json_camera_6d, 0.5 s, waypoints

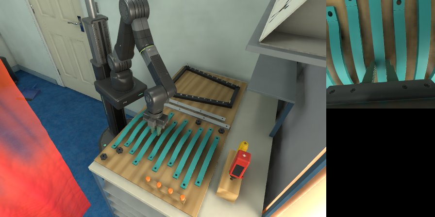R -36 115 924, -1 74 67, 88 33 -35, 21. Base. Camera 745, 1 -74 -67
{"arm": {"position": [-0.036, 0.115, 0.924], "rotation": [0.483, -0.585, 0.651, 0.876, 0.331, -0.352], "gripper": 0.021}, "base": [0.000, 0.000, 0.000]}

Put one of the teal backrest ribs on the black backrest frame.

{"arm": {"position": [-0.027, 0.045, 0.898], "rotation": [0.483, -0.585, 0.652, 0.876, 0.329, -0.353], "gripper": 0.000}, "base": [0.000, 0.000, 0.000]}
